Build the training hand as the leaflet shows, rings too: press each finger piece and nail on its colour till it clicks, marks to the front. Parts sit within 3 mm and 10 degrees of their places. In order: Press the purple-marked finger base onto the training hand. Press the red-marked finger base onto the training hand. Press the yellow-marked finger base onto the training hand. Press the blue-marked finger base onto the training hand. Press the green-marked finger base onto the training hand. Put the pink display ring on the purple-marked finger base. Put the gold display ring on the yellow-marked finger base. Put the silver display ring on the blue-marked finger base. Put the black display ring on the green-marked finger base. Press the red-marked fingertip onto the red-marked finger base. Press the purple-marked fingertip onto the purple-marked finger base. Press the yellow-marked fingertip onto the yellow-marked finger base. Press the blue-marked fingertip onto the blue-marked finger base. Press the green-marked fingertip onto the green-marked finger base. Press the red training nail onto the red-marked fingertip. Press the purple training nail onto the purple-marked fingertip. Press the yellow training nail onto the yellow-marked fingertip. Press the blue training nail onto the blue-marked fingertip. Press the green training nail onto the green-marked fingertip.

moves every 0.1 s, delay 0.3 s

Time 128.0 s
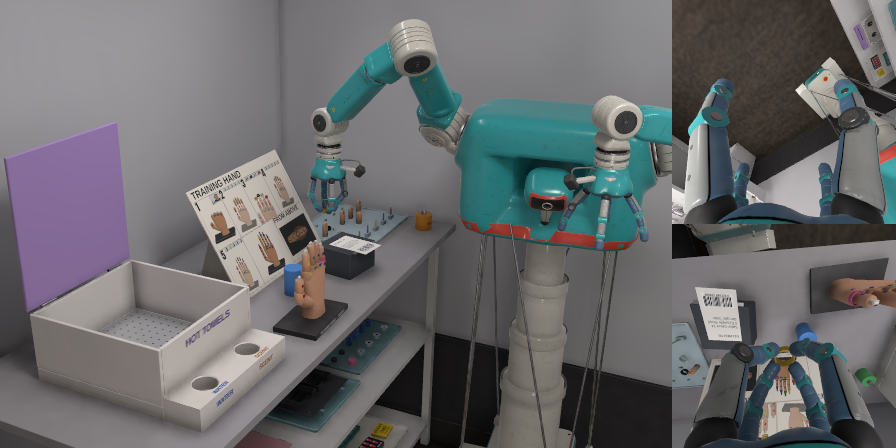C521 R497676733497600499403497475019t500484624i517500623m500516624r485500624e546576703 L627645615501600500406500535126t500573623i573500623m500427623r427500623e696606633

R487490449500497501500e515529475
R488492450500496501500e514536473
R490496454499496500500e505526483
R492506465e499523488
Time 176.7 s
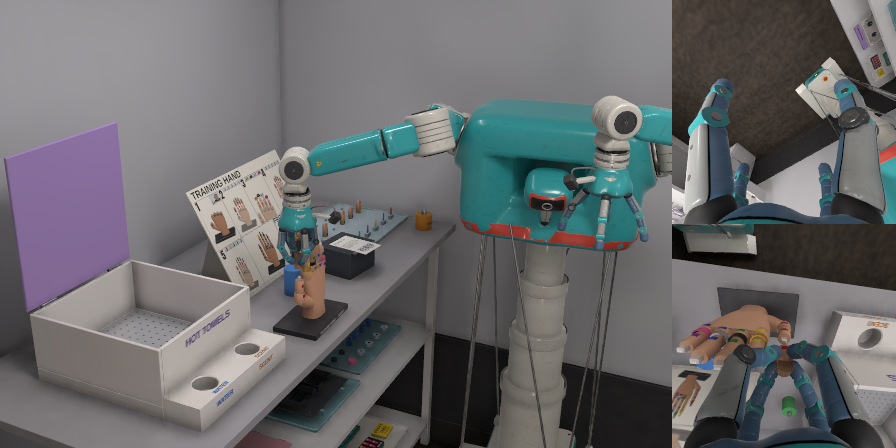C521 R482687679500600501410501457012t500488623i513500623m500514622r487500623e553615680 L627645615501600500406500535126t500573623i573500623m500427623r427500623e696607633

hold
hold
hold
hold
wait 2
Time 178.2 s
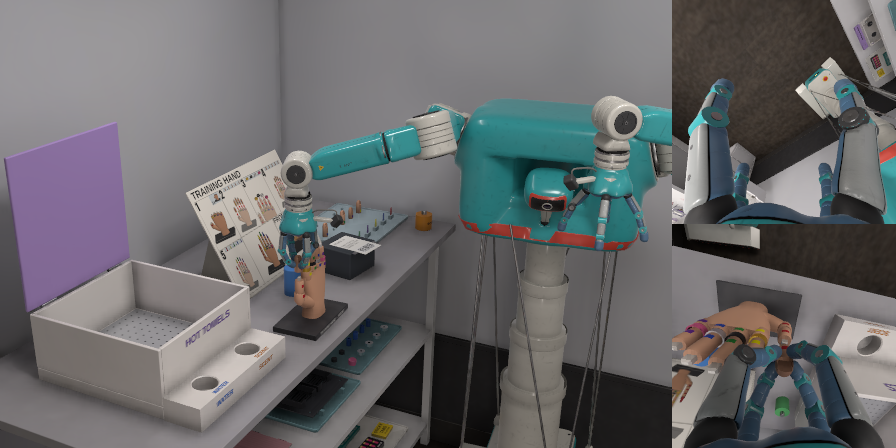C521 R482689679499600502414500449012t500488623i513500623m500514622r487500623e554616680 L627645615501600500406500535126t500573623i573500623m500427623r427500623e696607633

R500503501
R500503501
R500504501i477500486r524500484
R501504501
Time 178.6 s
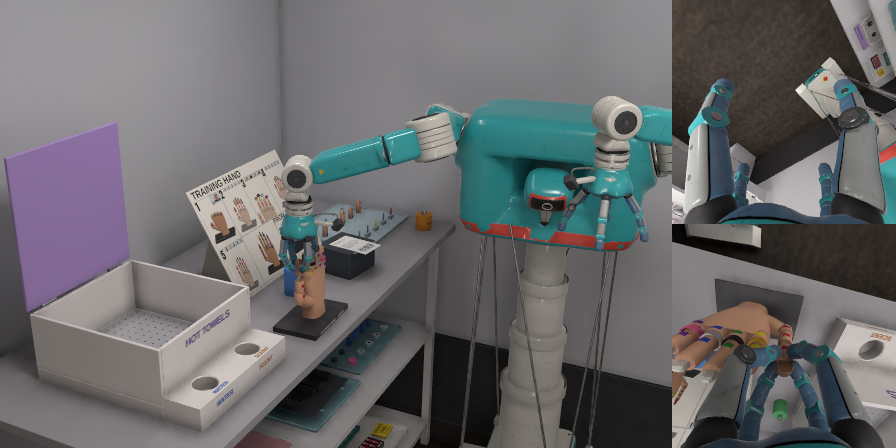C521 R483691679499600502415500448012t500488623i513500623m500514622r487500623e554617679 L627645615501600500406500535126t500573623i573500623m500427623r427500623e696607633

R501504501
R500504501e502511498
R500503501e501512498
R500504501e500509499
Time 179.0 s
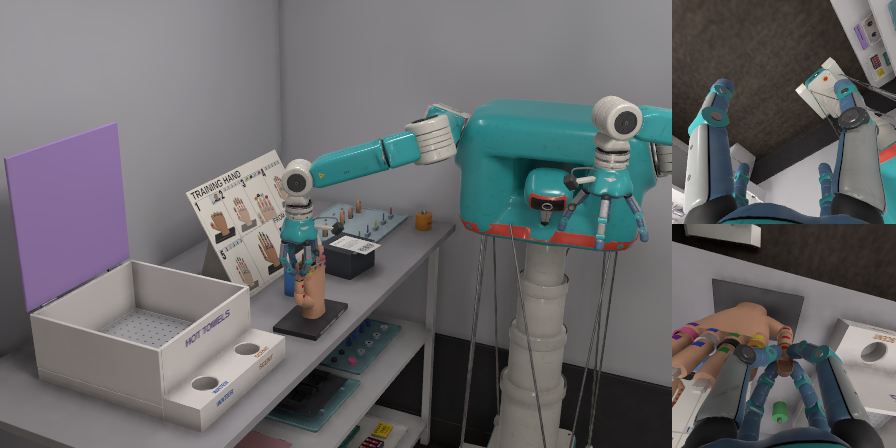C521 R483694679499600502415500448012t500488623i513500623m500514622r487500623e553618679 L627645615501600500406500535126t500573623i573500623m500427623r427500623e696607633

R500506501e501507499
R500507501
R500508501
R501510501
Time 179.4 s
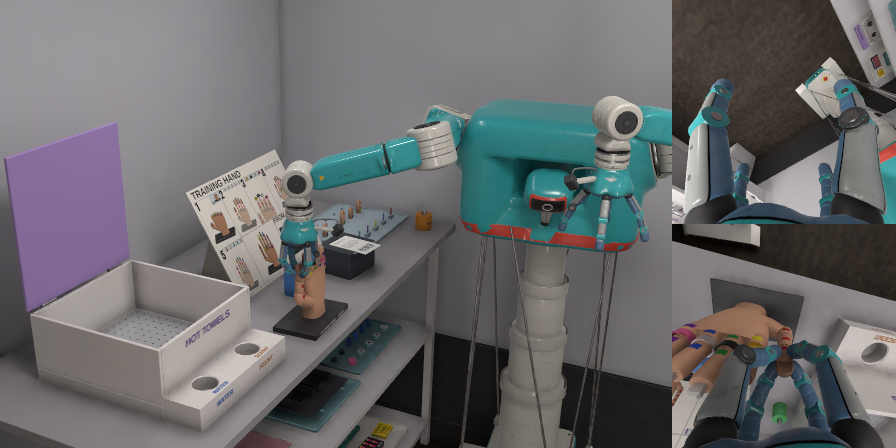C521 R483694679498600502415499448012t500487623i513500623m500513622r488500623e554622679 L628645615501600500406500535126t500573623i573500623m500427623r427500623e696607633

R500510501
R500512501
R500513501
R500500501
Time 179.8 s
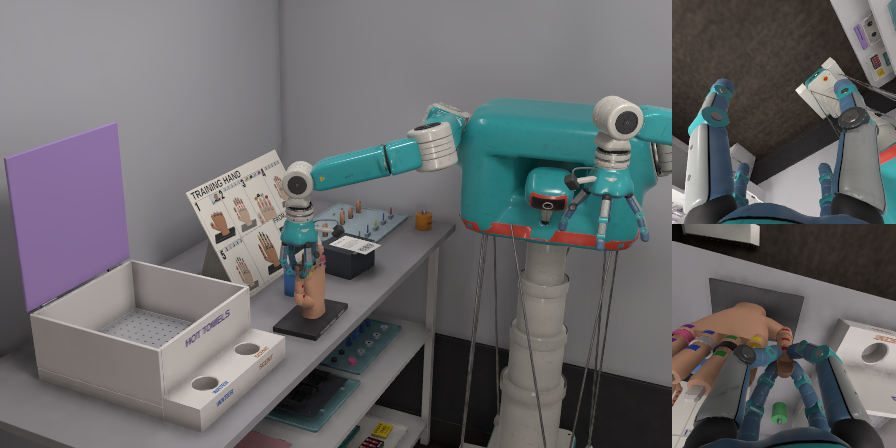C521 R483695679498600502415499448012t500488623i513500623m500513622r488500622e554622678 L628645615500600500406500535126t500573623i573500623m500427623r427500623e696606633

hold
hold
R500501501
hold
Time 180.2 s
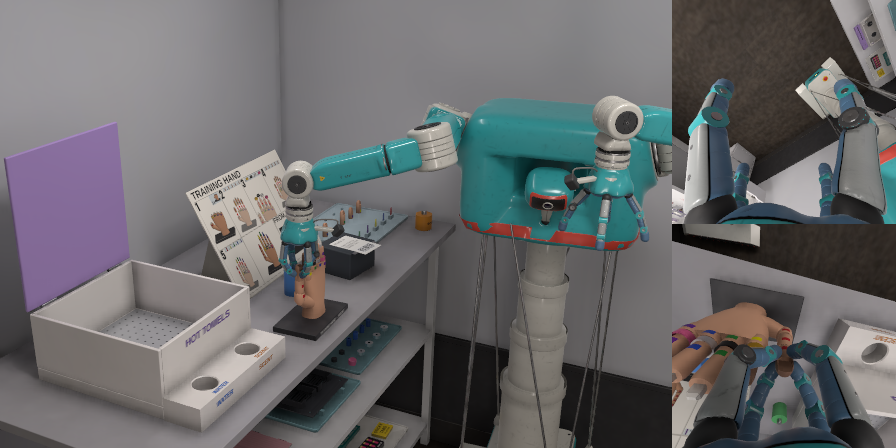C521 R483694679499600502415500448012t500487623i513500623m500513622r488500622e554622678 L627645615501600500406500535126t500573623i573500623m500427623r427500623e696606633

hold
R500497501
R500495501
R500495501 L500499501
hold
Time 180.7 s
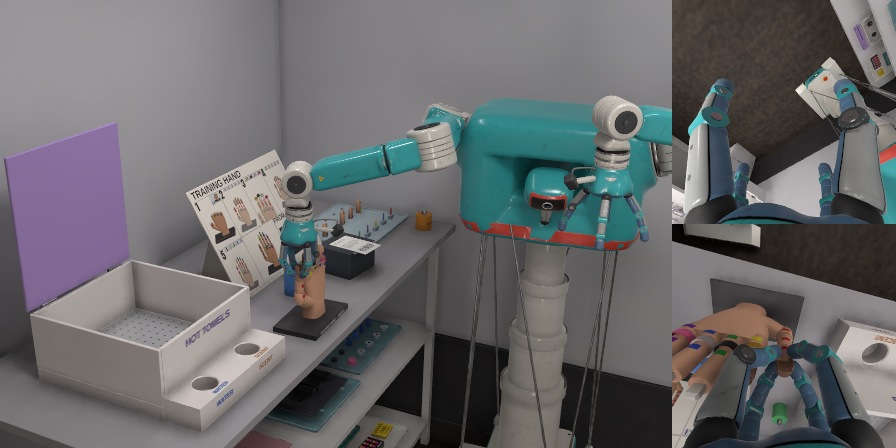C521 R483694679498600502415500448012t500487623i513500623m500513622r488500622e554622678 L627645615501600500406500535126t500573623i573500623m500427623r427500623e696606633

Ri476500484
hold
R501498501
hold
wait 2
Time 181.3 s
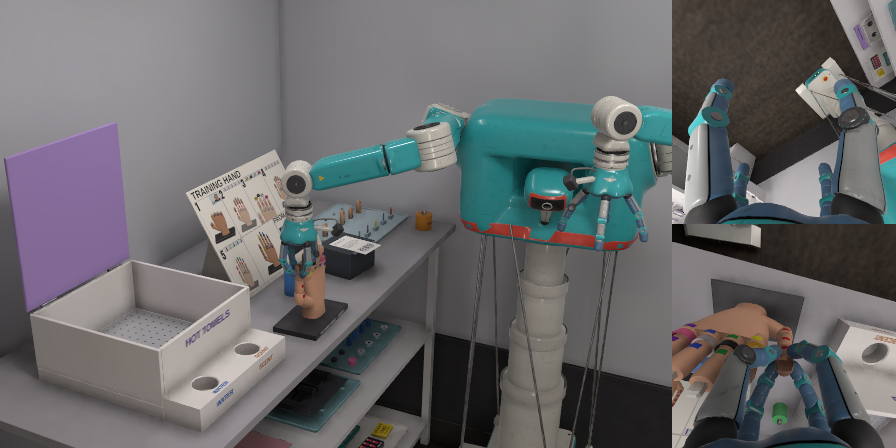C521 R483694679499600502415500448012t500487623i513500623m500513622r487500623e554622678 L627645615501600501406500535126t500573623i573500623m500427623r427500623e696606633

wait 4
Rt500515491i477500486m500479487r523500486
Rt500507496i488500494m500489494r512500494
Rt500499500i500500501m500500501r500500501
Rt500498500i502500500m500502500r499500500
R500499501t500497500i503500500m500503500r497500500
Rt500497500i503500499m500503499r497500499
hold
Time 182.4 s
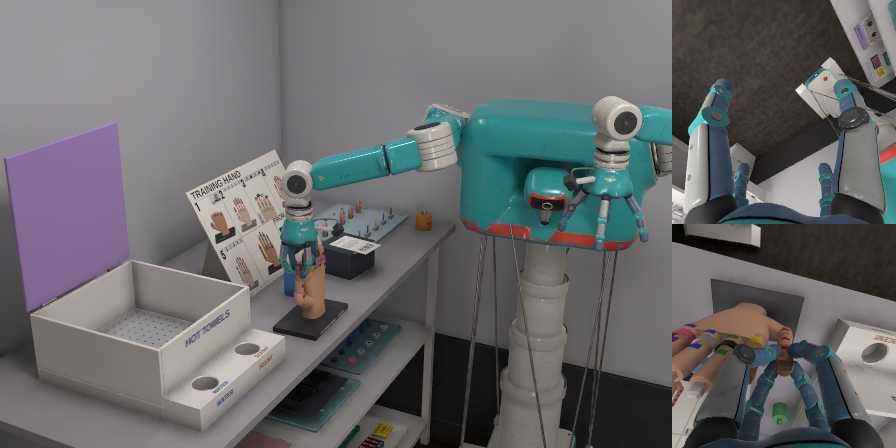C521 R483694679498600502415500448015t500486623i515500624m500515623r486500624e554622678 L627645615501600500406500535126t500573623i573500623m500427623r427500623e696606633

R501499501m500501500
Rt500499500r498500500
R501493501t500499500i501500500
R500483501m500501501
R500473501
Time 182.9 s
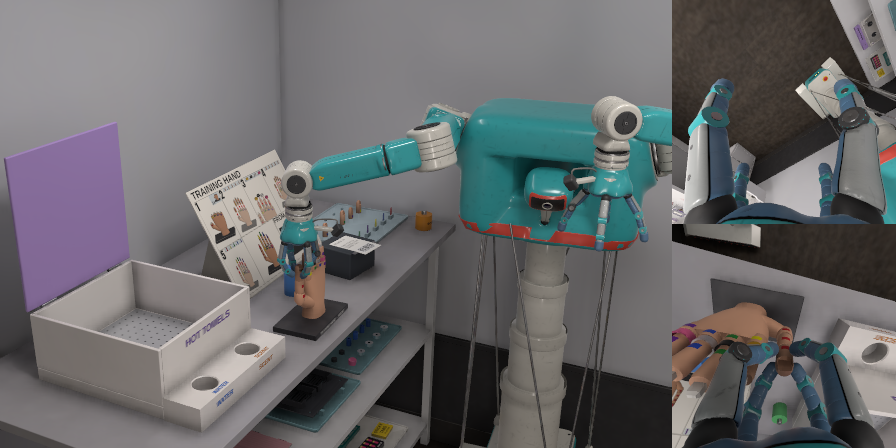C521 R483694679499600502415500448021t500483623i518500623m500518622r483500623e554622678 L627645615501600500406500535126t500573623i573500623m500427623r427500623e696606633

R500466502
R500459503
R501452506
R504457519
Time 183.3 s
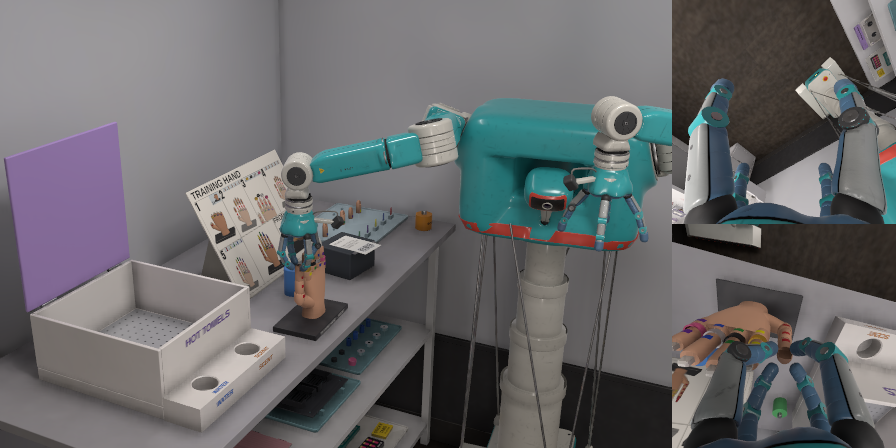C521 R483688679499600502415500448023t500482623i518500623m500518623r482500623e555619679 L627645615501600501406500535126t500573623i573500623m500427623r427500623e696606633

R507471538500501500500e506477506
R509484550e504480506
R510490554500501500500e501485505
R510494555500502500500e497487505
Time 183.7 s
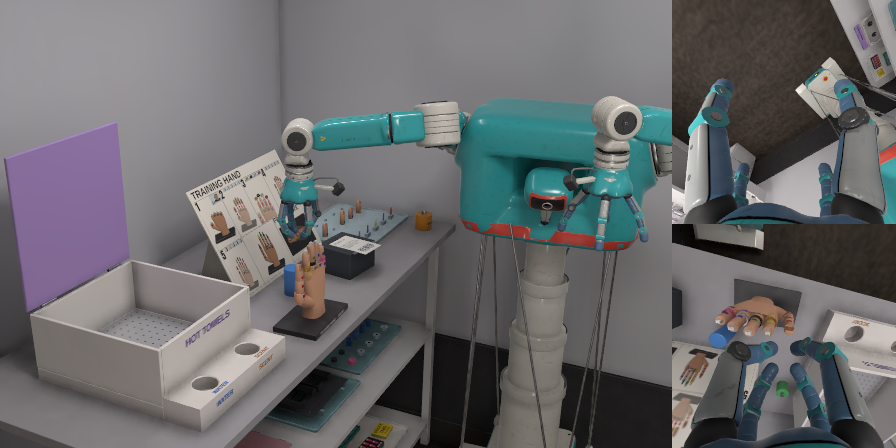C521 R483670683498600502415500448023t500482623i518500623m500519623r482500623e557609681 L627645615501600501406500535126t500573623i573500623m500427623r427500623e696606633

R510495555e493485507
R510495556501502500500
R510494555500502500500
R510494555500502500500
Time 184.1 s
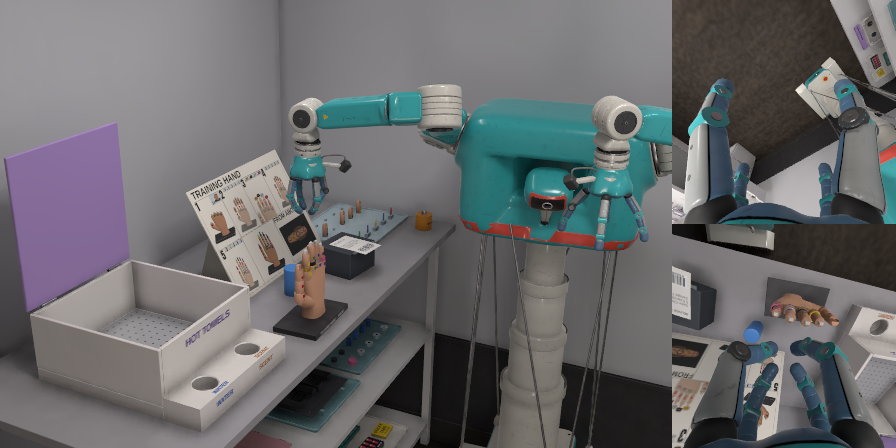C521 R487665705499600501413499450023t500482623i518500623m500519623r482500623e557601683 L627645615501600501406500535126t500573623i573500623m500427623r427500623e696606633

R510495555e477484515
R509495555501502500500e475482518
R510495555e472483521
R510495556500502500500e469484525
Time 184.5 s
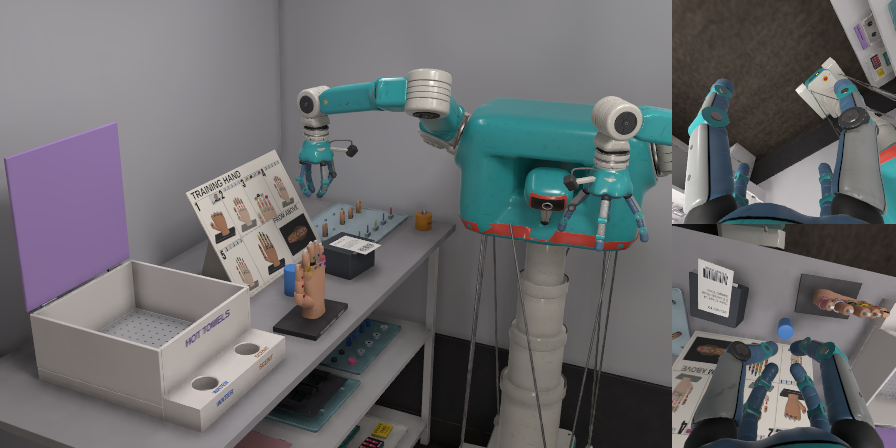C521 R492663729499600501412499452023t500482623i518500623m500519623r482500623e551595687 L627645615501600501406500535126t500573623i573500623m500427623r427500623e696606633

R510494555500503500500e469484529
R510495555e469485532
R510495555500502500500e469486536
R510495555500502500500e470488539
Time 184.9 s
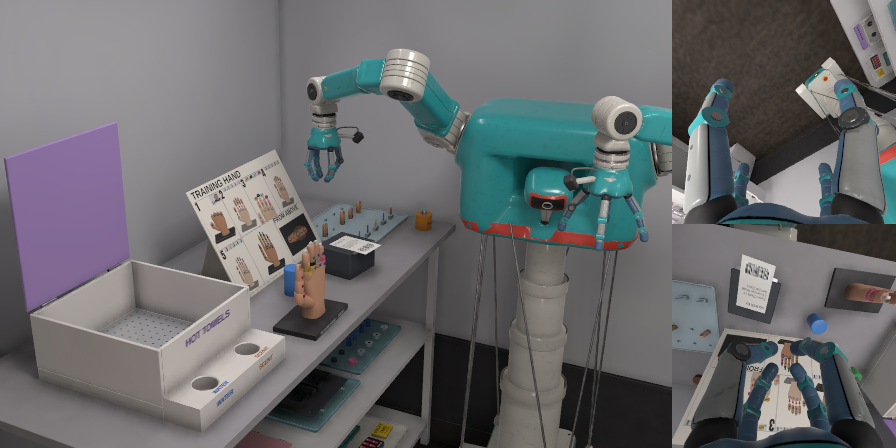C521 R496661753499600501411499455023t500482623i518500623m500519623r482500623e538587697 L627645615501600501406500535126t500573623i573500623m500427623r427500623e696606633

R510495556501502500500e472490542
R510495556501502500500e474492544
R510494555500502500500e476494547
R510495555500503500500e478497548
